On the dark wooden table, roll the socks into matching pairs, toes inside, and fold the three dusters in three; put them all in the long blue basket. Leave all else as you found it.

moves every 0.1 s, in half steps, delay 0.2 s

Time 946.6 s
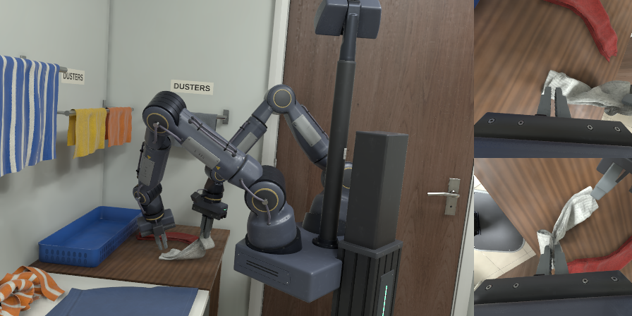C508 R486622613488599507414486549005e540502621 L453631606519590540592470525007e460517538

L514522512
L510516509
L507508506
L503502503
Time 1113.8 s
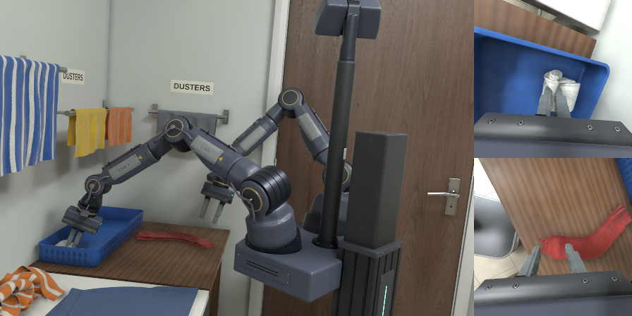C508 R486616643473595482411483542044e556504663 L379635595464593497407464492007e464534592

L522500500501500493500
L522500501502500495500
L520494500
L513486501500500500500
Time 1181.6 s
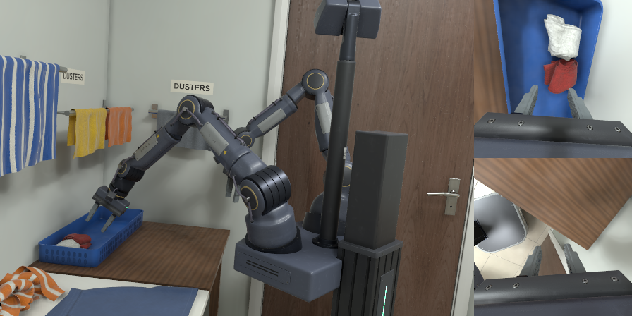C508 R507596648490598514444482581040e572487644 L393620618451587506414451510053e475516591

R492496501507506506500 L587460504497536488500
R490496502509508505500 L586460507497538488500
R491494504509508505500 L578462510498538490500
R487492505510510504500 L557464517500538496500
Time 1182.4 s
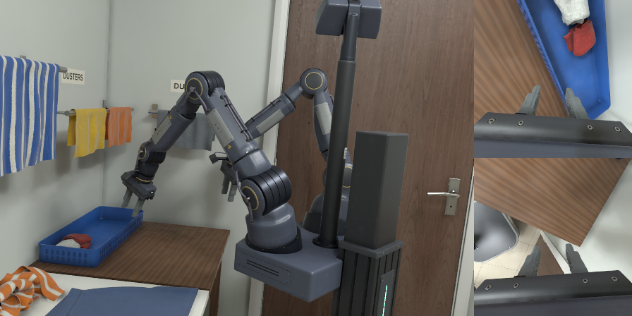C508 R502594650486595527455470584044e569486637 L421606622468592524425460553045e481498569

R487490510518514506500 L516474539509538505500
R487490510518514506500 L516474539510538504500
R488488512518514506500 L516474537510538502500
R488488512518514506500 L518474536508540503500
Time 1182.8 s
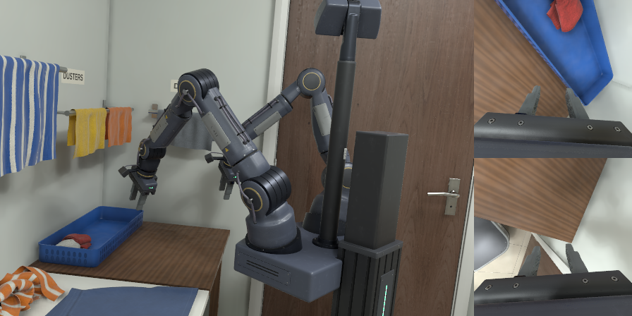C508 R499592652486590541466457584044e565487629 L424601630474589538446454570045e476499559

R489488511518514506500 L518476536509540505500
R487488510516514506500 L519476535509538505500
R487490510516514506500 L518474536510538504500
R488488512518514506500 L518474536510540504500
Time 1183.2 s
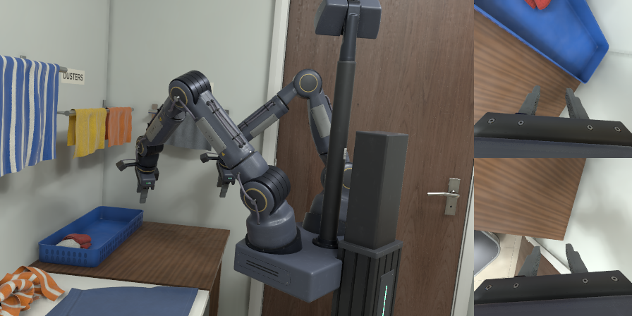C508 R496590655488584553476446580044e561488623 L427596637484585550468448579045e471502553

R489488511518514506500 L519476535509538505500
R489488509518514506500 L519474535509538505500
R489488511518514506500 L519472535510536504500
R488486514521512504500 L514476533516530502500
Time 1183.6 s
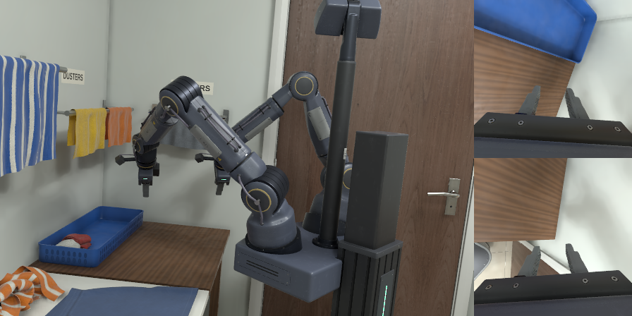C508 R492588657490577564486436575044e556491617 L430591645496582558492442581045e466507550

R490486513523510503500 L512478532520522502500
R495490509516506502500 L507486521516512502500
R501494502507502501500
hold
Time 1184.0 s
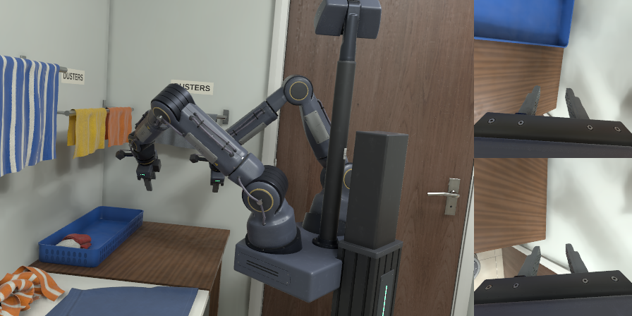C508 R490586659494568574493426567044e552493611 L433587651506576565507435575045e462512548

hold
R503500501
hold
R500496504507500501500 L503494507508500499500
R497488512522502500500 L502486519523500497500
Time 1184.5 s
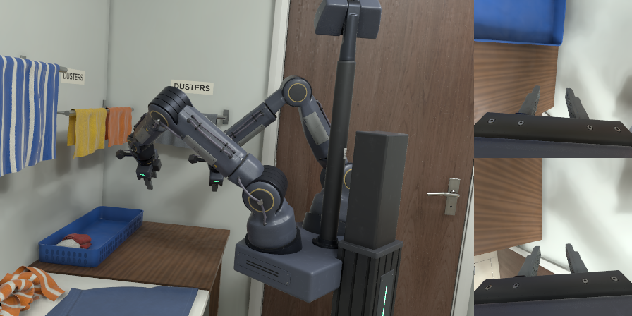C508 R490585660494565576494424565044e551494610 L433586652507574567509432573045e461513547

R492482517532504499500 L499480529535500496500e465556463
R490480517537504500500 L498478531540500496500
R491480519538504501500 L500476530540500498500
R491480519538504501500 L500476530540500498500
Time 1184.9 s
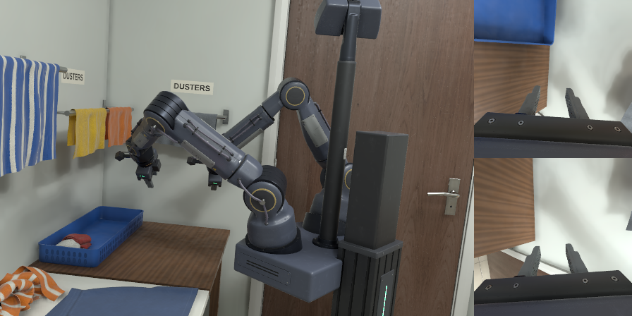C508 R488583662496553585495415553044e547499603 L432584656509561578507421561045e456522541

R493480518538504501500 L500476530541500495500
R492478517537502500500 L497476529541500495500
R492478517537502500500 L498474527540498496500
R492478517538504501500 L500474526540498496500
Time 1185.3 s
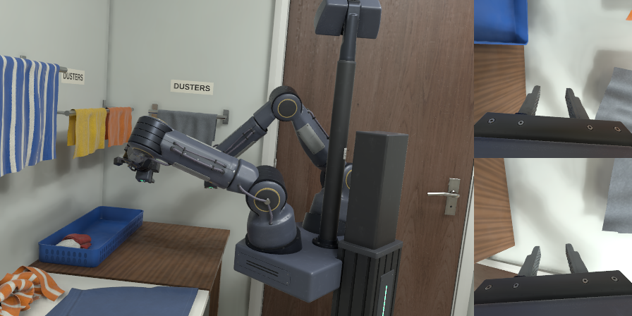C508 R486579666498529596496404529044e540508594 L432579662510536593504407536045e449541535

R492478517538504501500 L501476528541500495500
R491478515538504501500 L498476527542500497500
R490480513537504500500 L498476525540498498500
R492480512537504500500 L499474524540498496500
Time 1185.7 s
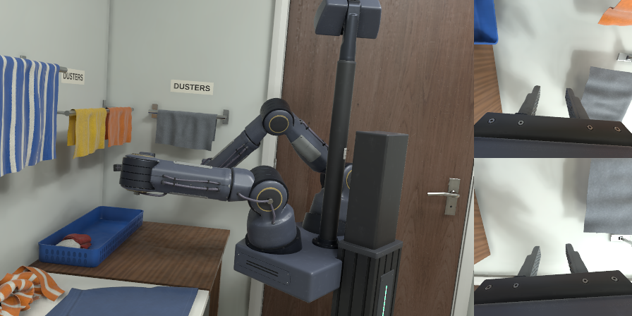C508 R483575669500503600497400503044e534519588 L431575667510509599501400509045e446566534

R493478514537504500500 L499474524540500496500
R492478512538502501500 L499474524540500496500
R492480512538502501500 L499476522540498496500
R491480510538504501500 L499476522540498496500
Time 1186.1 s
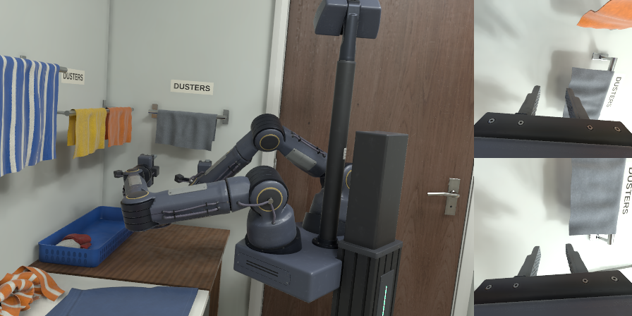C508 R481571671503480598496402480044e529529586 L430570672509484598499401484045e448585540

R492478512535504500500 L499474522540500496500
R490478513535504500500 L499474524540500496500
R494474522530502500500 L502472530533500497500
R500466535522502500500 L505466541523498499500e517504571
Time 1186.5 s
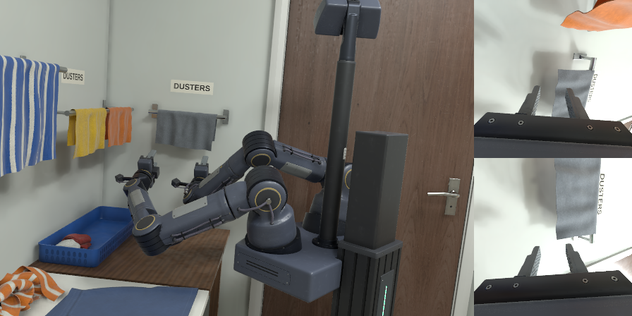C508 R479567674505456590496410456044e524542586 L429566676508458590496409458045e455604552

R504462540513502501500 L505462543514498498500
R504470535 L505468537506500499500
R503482523 L503480523
hold
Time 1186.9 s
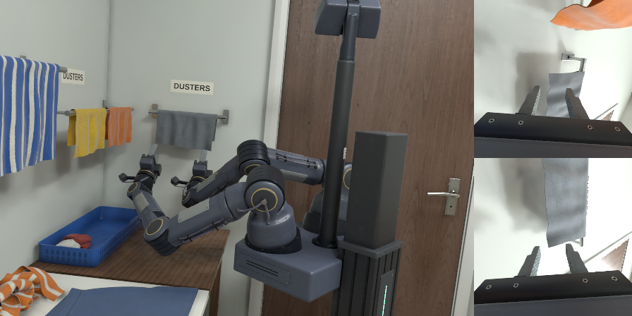C508 R478561681507441580494419441044e520548592 L429559685506441581495419442045e459606569

hold
hold
L504498500
hold
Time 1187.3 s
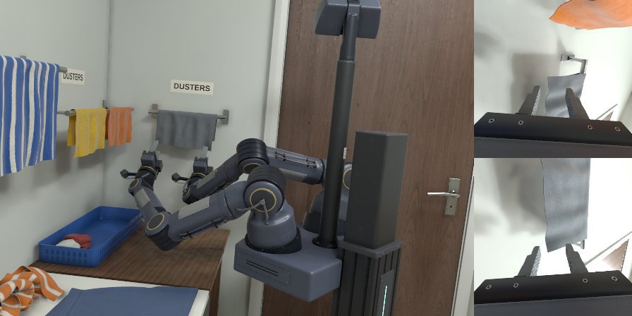C508 R478559683507441580495419441044e520547592 L429557687507441581495419442045e459605570

hold
R505500502 L505498502
hold
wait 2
R504494505 L504494505
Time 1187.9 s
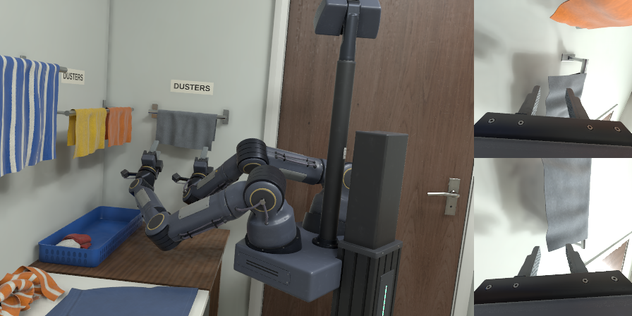C508 R478559683507441580494419441044e520547592 L429557687507441581495419442045e459605570

R505490511 L505490511
R505484522 L506482519
R505480528 L505478526
R507474532 L506474530
R506476530 L505474528
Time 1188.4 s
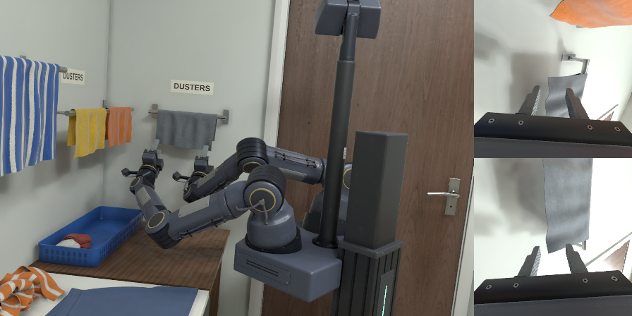C508 R479557686507441580494419441044e520546594 L430555690507441581495419442045e459603574

R506480524 L505478522
R504488516 L503484516
R503492507
hold
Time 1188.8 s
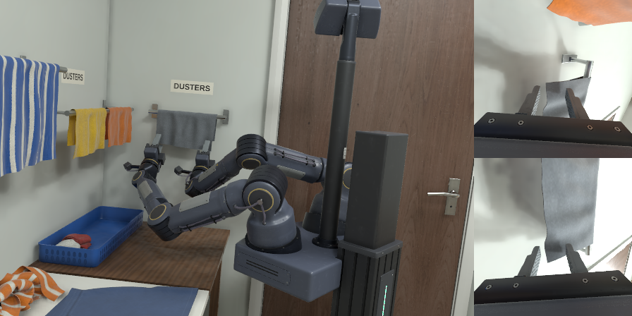C508 R479553691507441580494419441044e520544596 L430551695507441581495419442045e459600578

hold
hold
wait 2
R504500500500498500460 L504498500501500502460
R504500500500498500460 L504498500501500502460
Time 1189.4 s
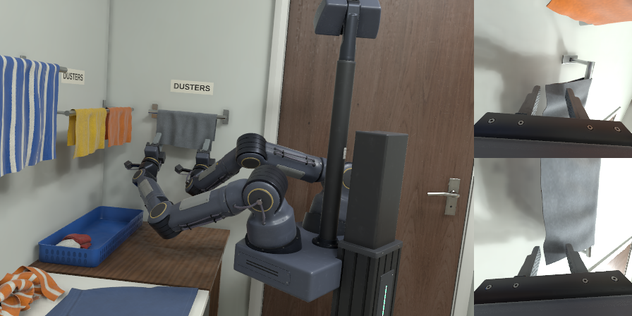C508 R479553692507441580494419441044e519544597 L430550696507441581495419442045e459599579

R504498498500500500460 L504498500500500500460
R502498499 L504498498500500500460
R503498501500500500460
hold
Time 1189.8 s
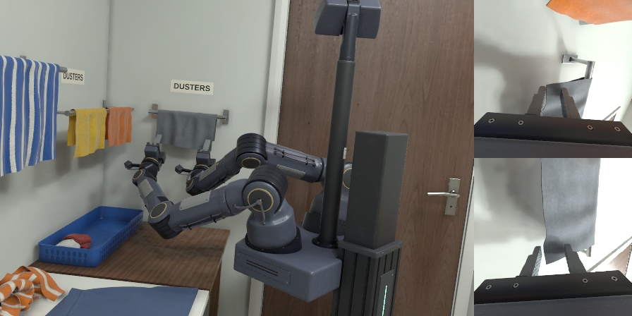C508 R479553692507441581495419441026e520543597 L430550696507441581495419441012e459599579

L503498501
hold
hold
hold
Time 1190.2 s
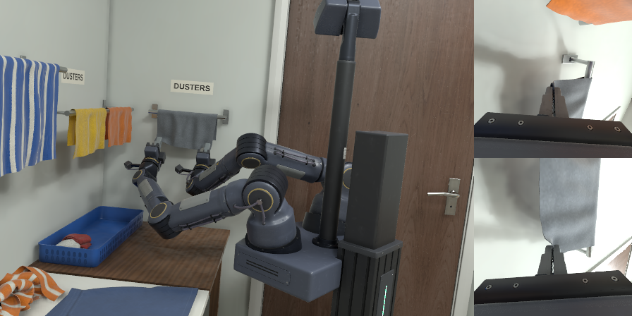C508 R479553692506441581495419441002e520543597 L430550696507441581495419441002e459599579

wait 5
R503500492496500502500 L504498494496500500500
R502500484492500501500 L503498486492500501500
R502498469484500503500 L500498470486500502500
R502500458477502503500 L498500460477500503500
